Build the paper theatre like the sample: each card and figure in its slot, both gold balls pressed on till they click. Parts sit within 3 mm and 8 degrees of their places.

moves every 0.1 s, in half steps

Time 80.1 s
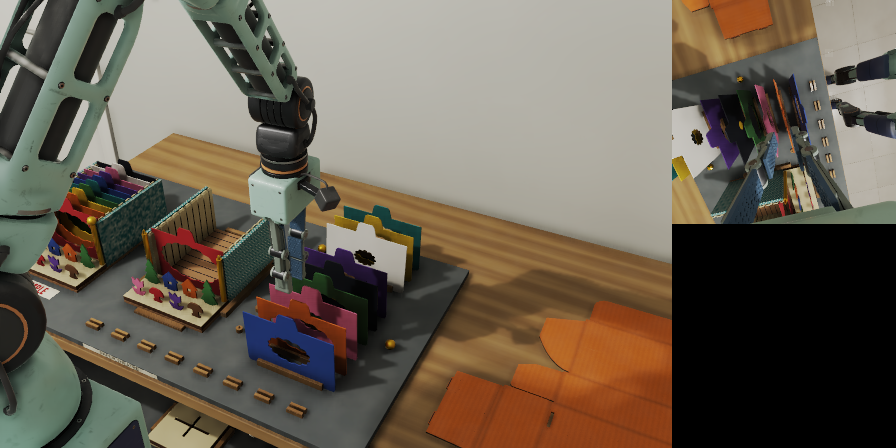C535 R485661449500600500454500411026e461526394

R525520478
R511524491
R502516499
hold
hold
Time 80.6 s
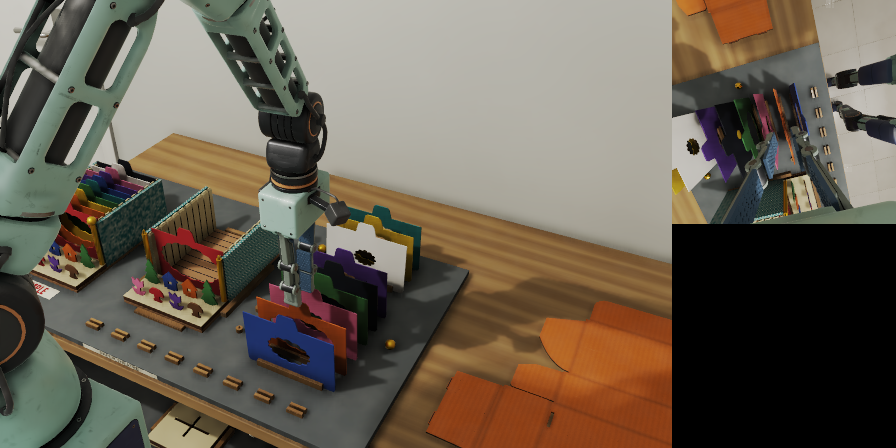C535 R488665446500600499454499411026e465528394

hold
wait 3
R499514498
R499528498
R500530500
R500524500502500499474
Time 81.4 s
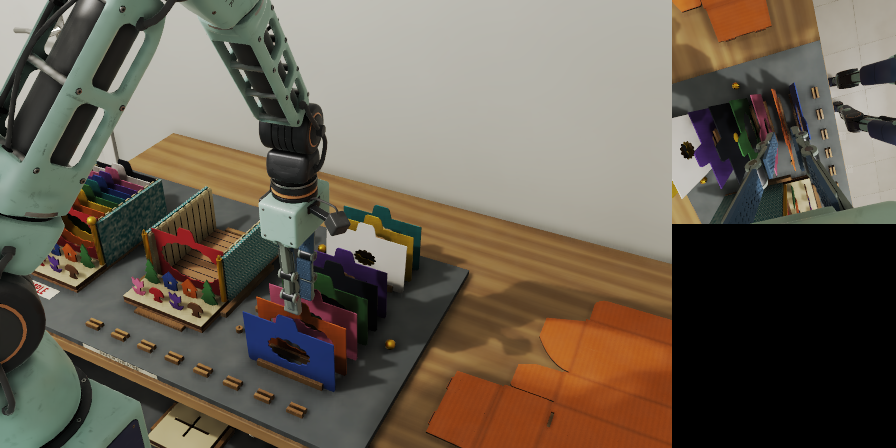C535 R488669446500600499454499411026e466530396

R500514500
R500506500
hold
hold
R500500500
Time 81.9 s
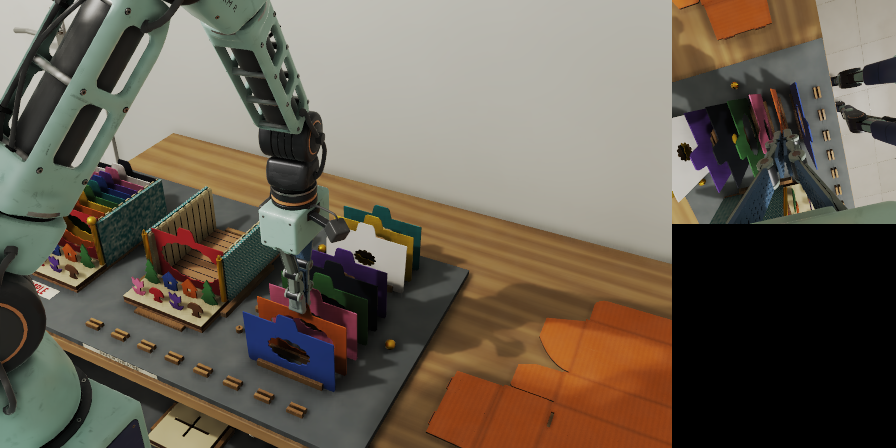C535 R488671446500600500454500411001e467531397

hold
hold
hold
hold
hold
R500482500
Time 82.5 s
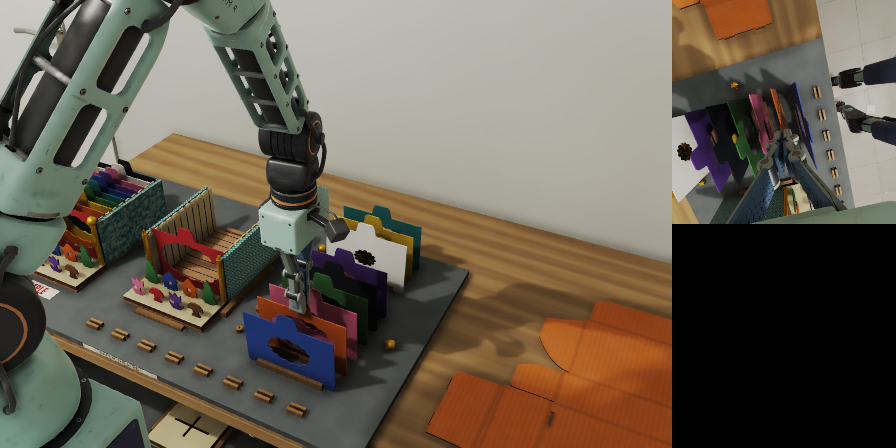C535 R488671446500600500454500411001e467531397

R500460500
R495436502
R491420509
R485416516
R479422521e467476475
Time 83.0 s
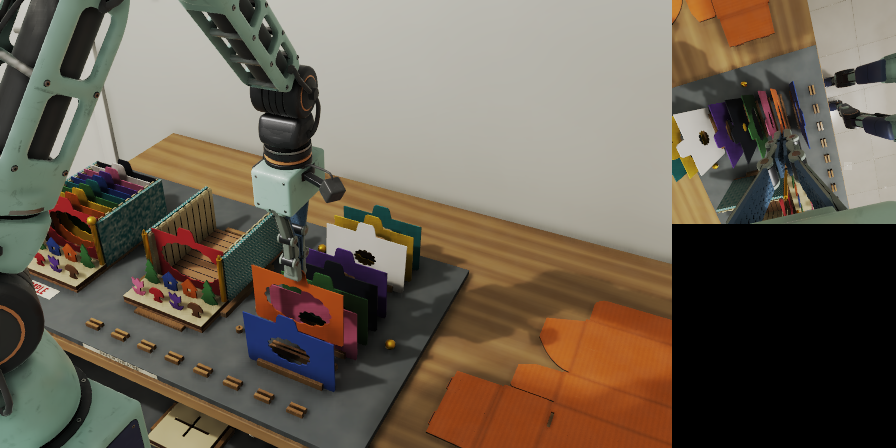C535 R486654448501600500454501411001e458523390

R469432529
R462440537
R453448546
R445456553
R439466560
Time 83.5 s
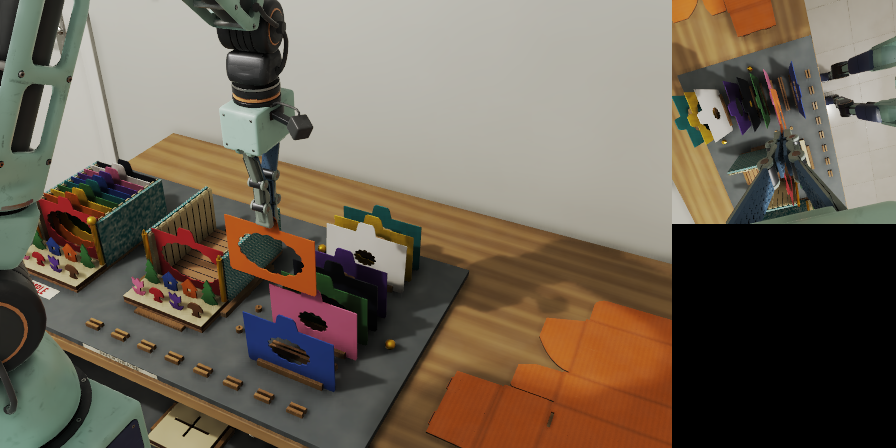C535 R475638458501600500454500411001e450519389

R436474566
R428482570
R424486574
R423490577501500502500e500520548
R424496574e501526552
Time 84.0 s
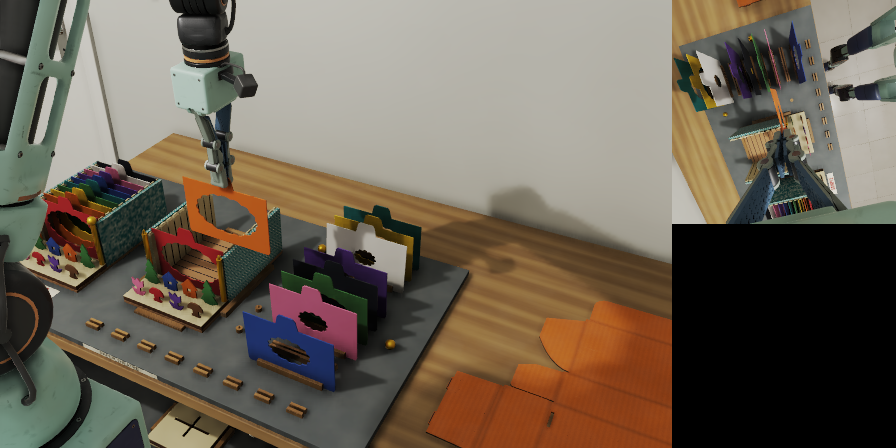C535 R456633478500600499454500411001e448523400

R425504573
R430510569
R442520557
R457528541
R478532523
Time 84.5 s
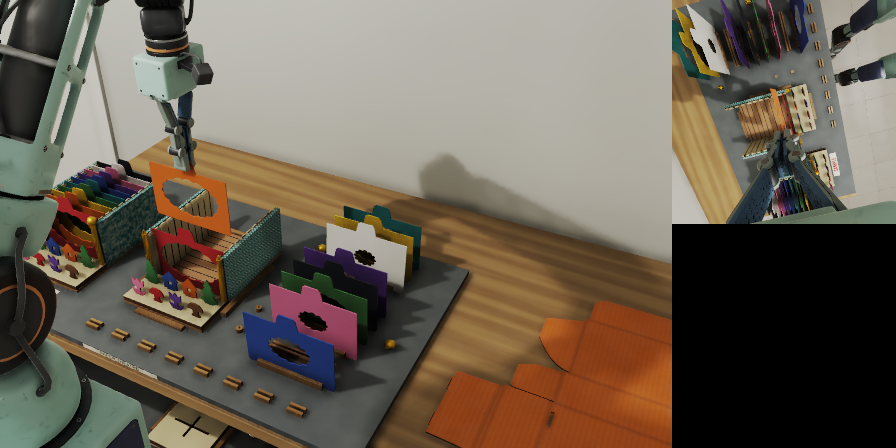C535 R439637494500600499453499411001e445530414

R492532510
R499520503
hold
hold
hold
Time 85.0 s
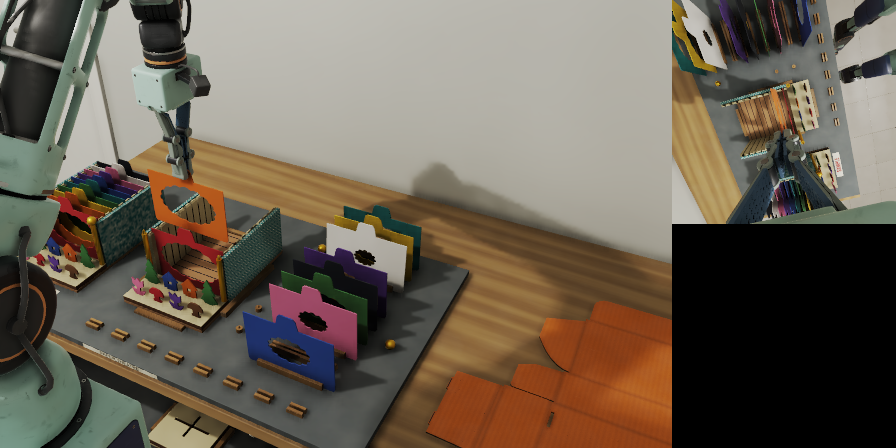C535 R438641495500600500454500411001e445532417

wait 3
R498510501
R499522503
R499526503
R501528502
R502542499
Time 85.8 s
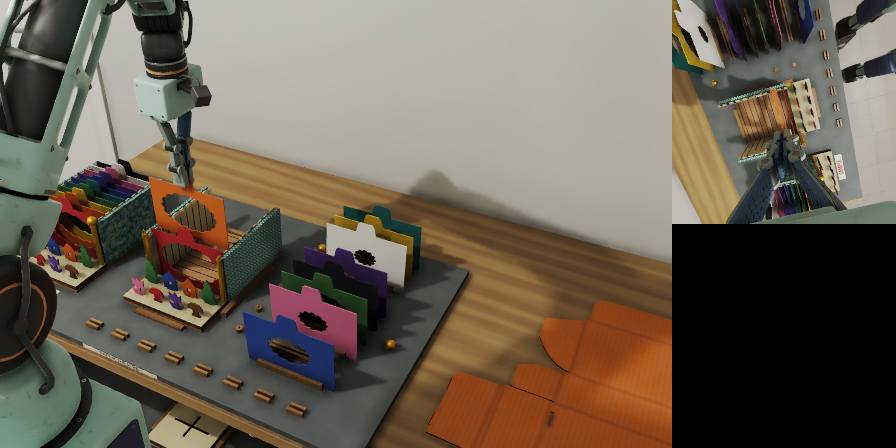C535 R438646496500600500453500411001e446534419

R500558500e514524522
R500572500
R500578500
R500568500
R500552500
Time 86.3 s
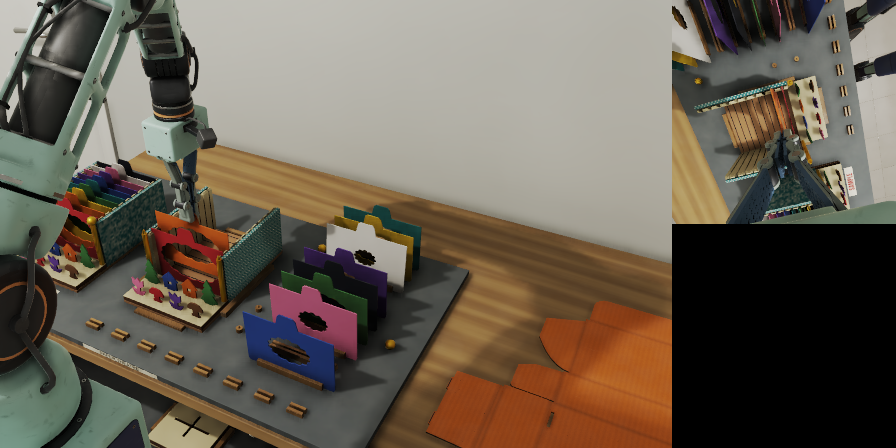C535 R438665496500600499454499411001e448541426

R500534500
R500522500
R500510500
hold
hold
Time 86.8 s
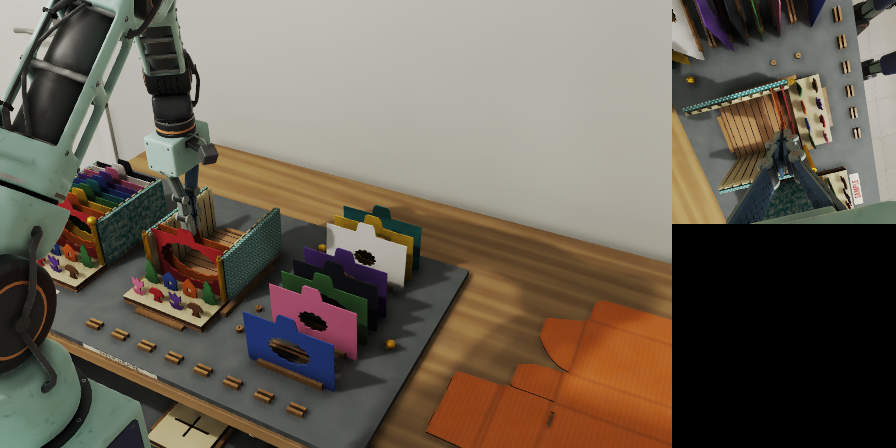C535 R438670496500600500454500411001e448544428

R502500504
R502500505500498500510
R502500505500498500506
R502500504500500500500
hold
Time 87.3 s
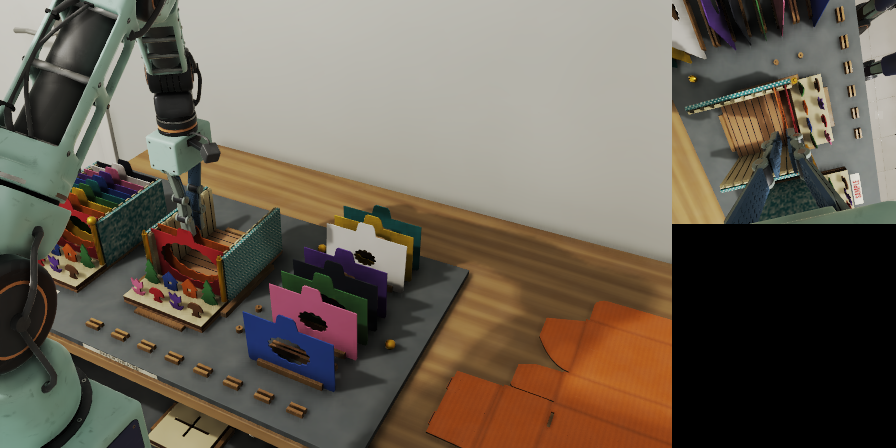C535 R438670497500600500454500411012e448544429

hold
hold
hold
hold
R499500498
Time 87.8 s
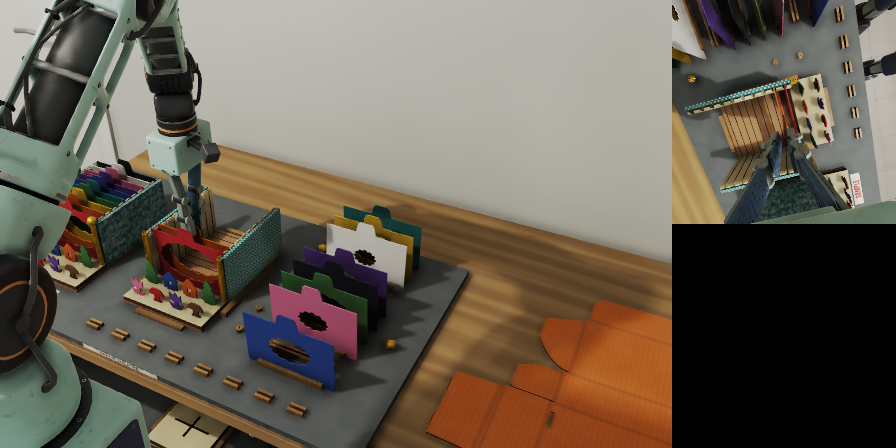C535 R438670497500600500454500411012e448544429

hold
hold
R499500498
hold
hold
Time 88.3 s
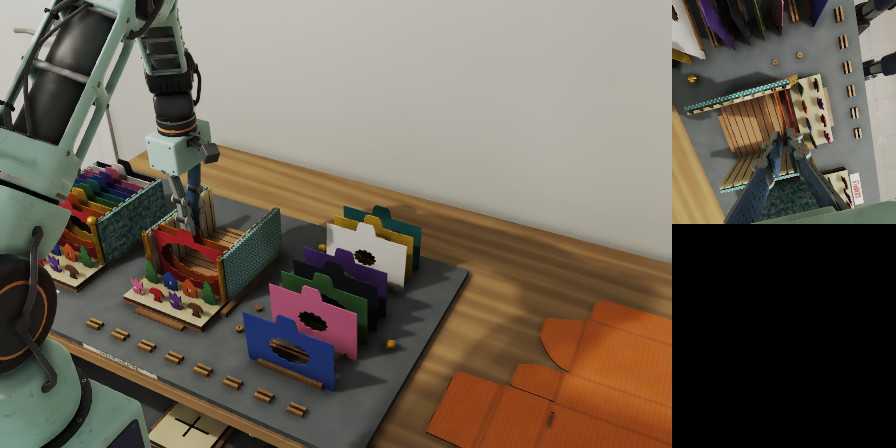C535 R438670496500600500454500411012e448544429

hold
hold
hold
R500482500
R502462499
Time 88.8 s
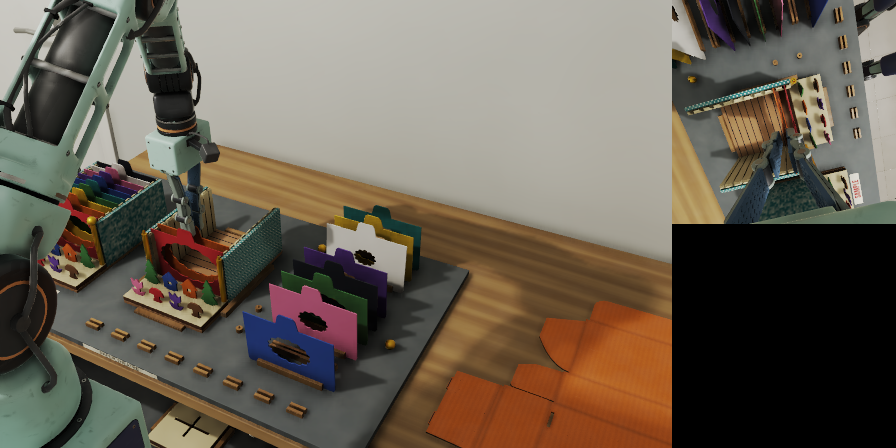C535 R438669496500600499454500411012e448544428

R504446500
R512442501500500500514
R530452504e516486477
R548464505
R571474507
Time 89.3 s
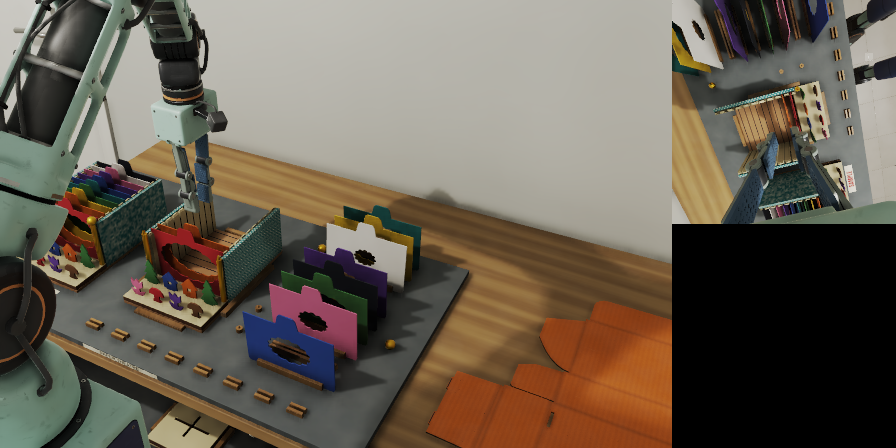C535 R444655497500600500454500411026e450539422

R586484510
R597494511
R604502512
R606508511
R602510511e546536504
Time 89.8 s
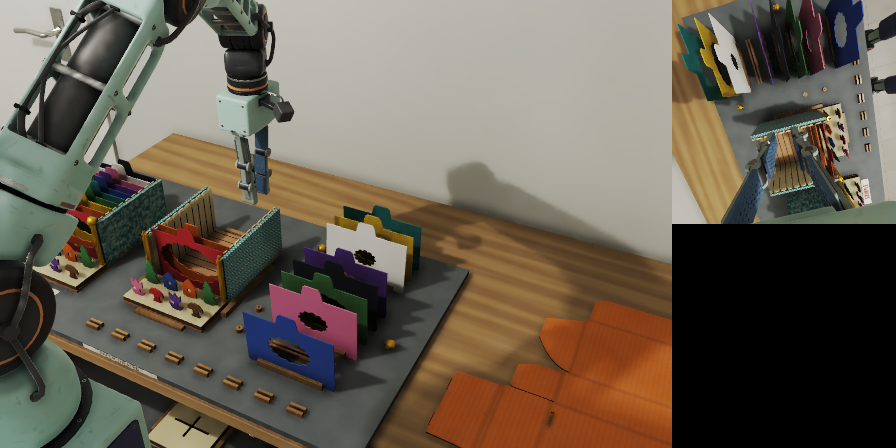C535 R470654499500600499454499411026e460544422

R602512511e546540505
R603514510e543544507
R602514511e539548509
R604514512
R602514511
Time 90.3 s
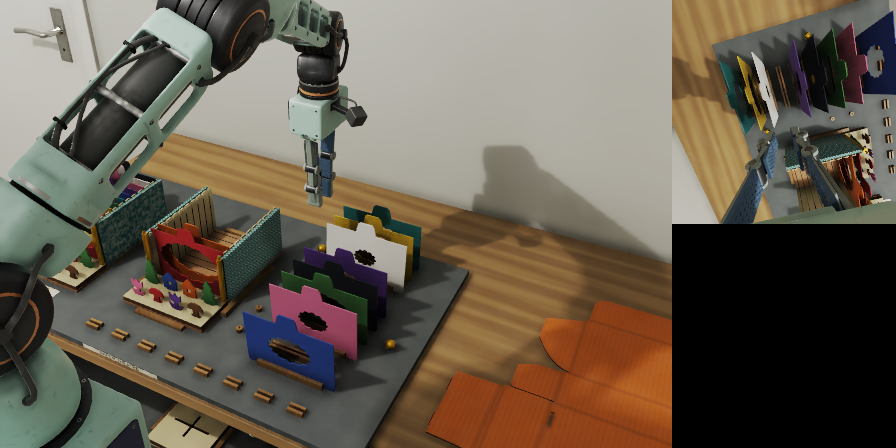C535 R495657502499600499454499411026e472557425

R602514511
R586516510
R565520508
R538524507
R515526504
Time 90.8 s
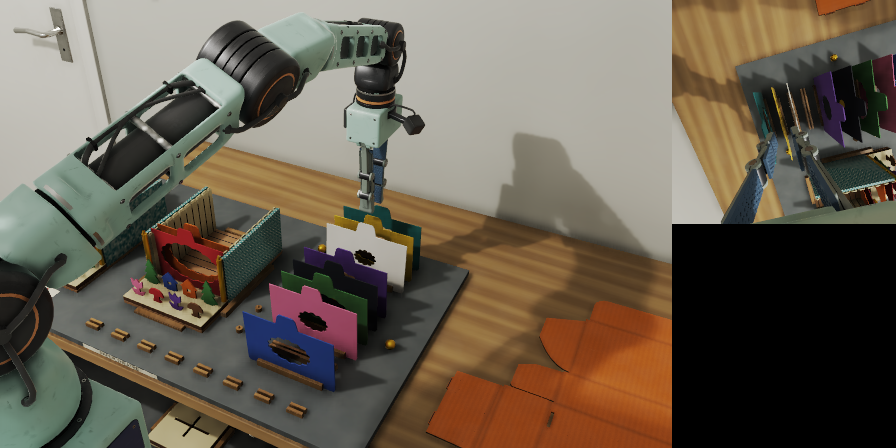C535 R518663504499600499454499411026e478575429

R503516503
hold
R500500500
hold
hold
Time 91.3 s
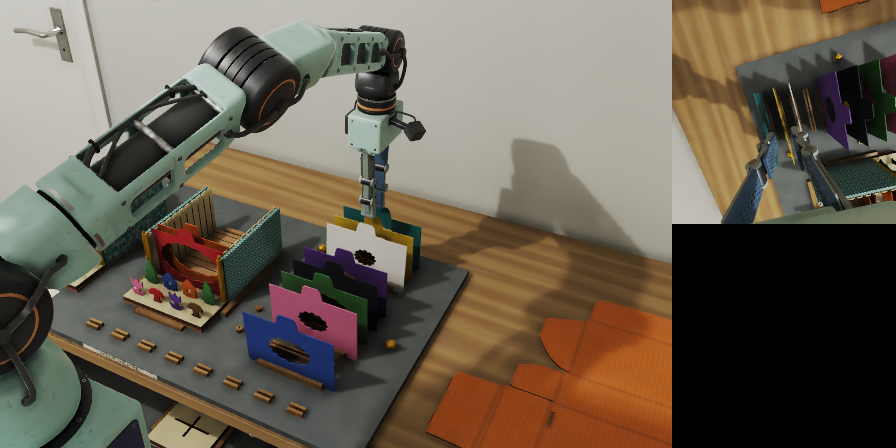C535 R519665505500600499454500411026e478576430

hold
hold
R502514499
R504526498
R504530498500502500500
R500524500500502500474
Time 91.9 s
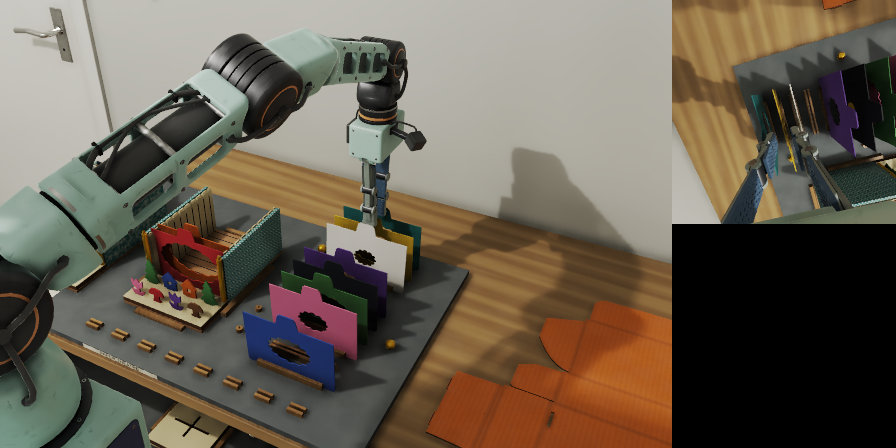C535 R519670504500600499453499412026e478578430

R498514501
R500506500
hold
hold
hold
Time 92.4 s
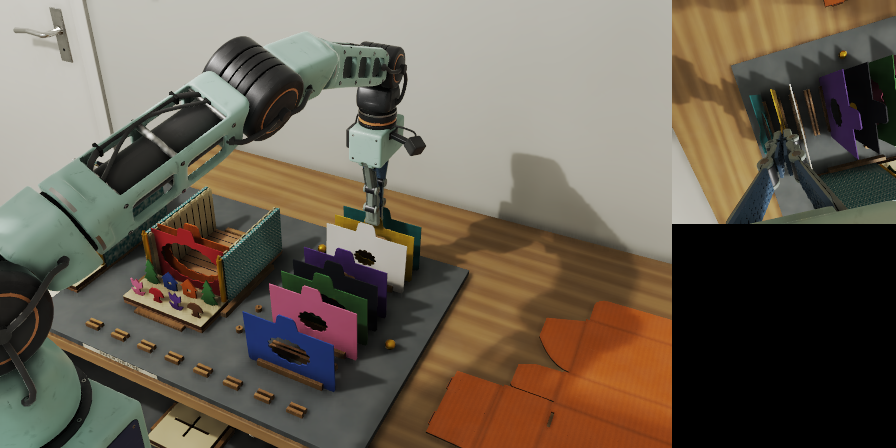C535 R519671504500600500453500412001e478578430

hold
hold
R500500500
R500500500500500500500
R500492500
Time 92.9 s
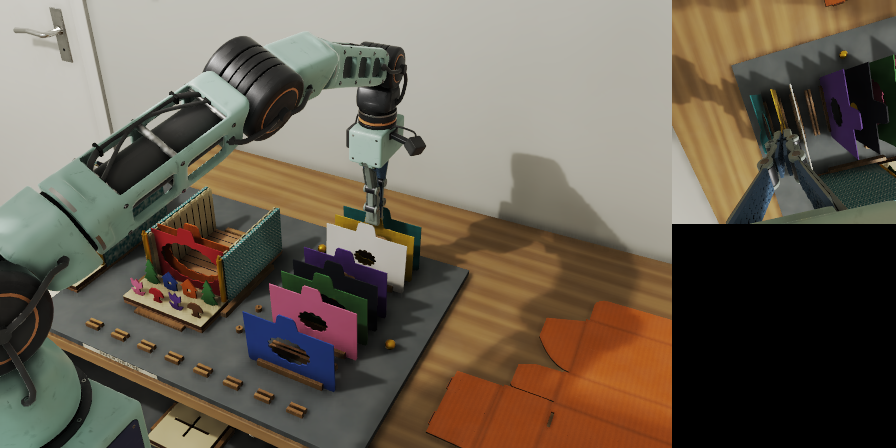C535 R519671504500600500453500412001e479578430

R500472500
R497446499
R496420500
R491404500
R484398498e490456487
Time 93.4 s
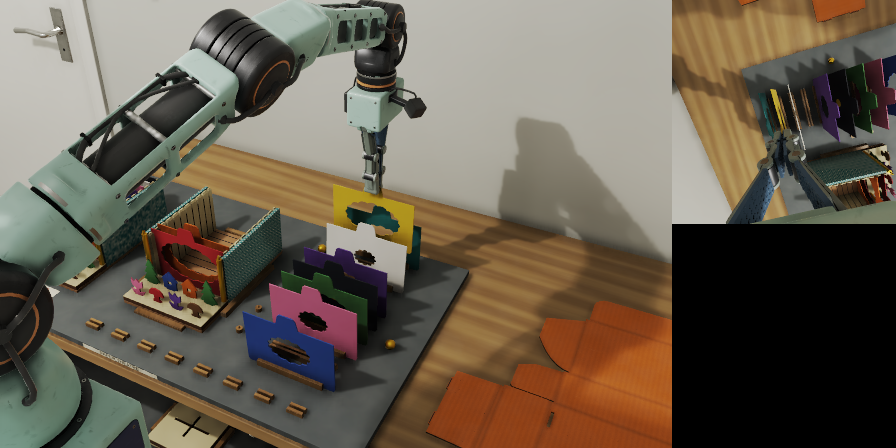C535 R518652505500600500453500412001e476570428

R477406497
R470418496
R457436497
R448458497
R437476496
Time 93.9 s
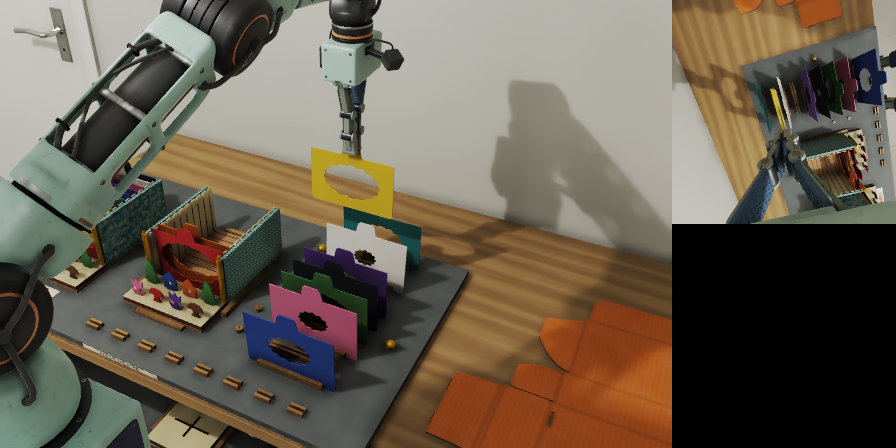C535 R507634504500600500453500412001e472557424

R419492495
R403500493
R394504493
R393504491e466456483
R393506491e467464486
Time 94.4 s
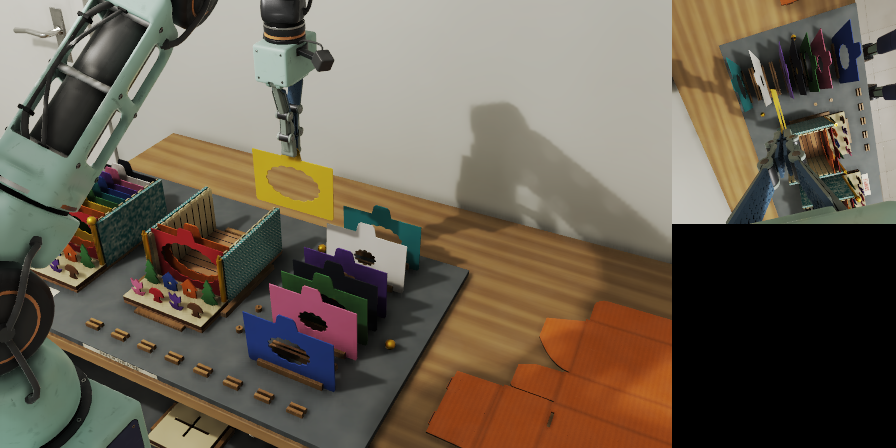C535 R481635502501600500453500412001e462543419

R392506494e463468490
R392504494e460472494
R392504494e461476496
R394504493500498500500e462480498
R401508494
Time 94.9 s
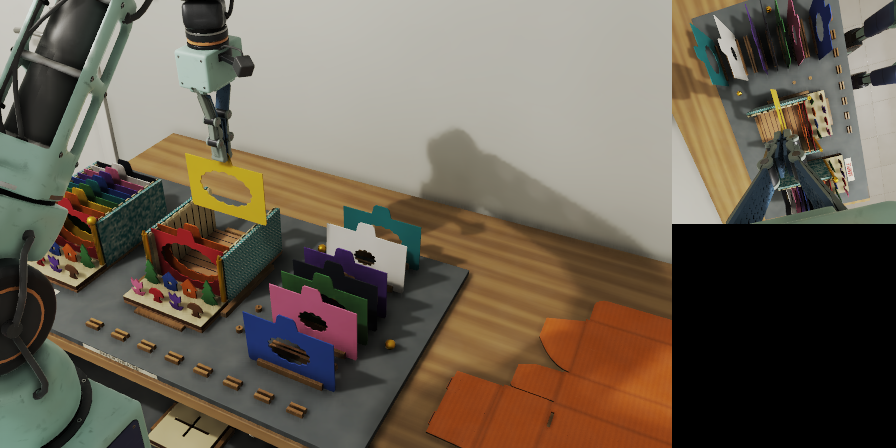C535 R451636500501600500454501411001e452535418

R413512493
R439516497
R471522498
R488524499
hold
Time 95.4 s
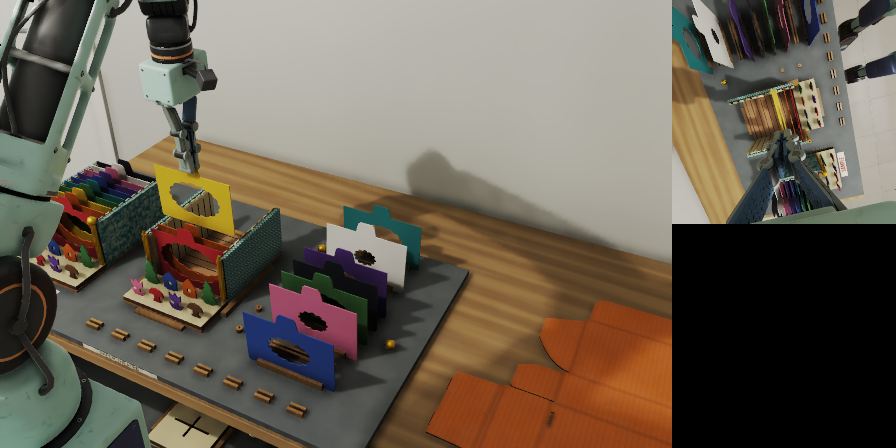C535 R440641499501600500454500411001e446534419

R500502500
hold
hold
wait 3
R500510500
R502522499501502502500
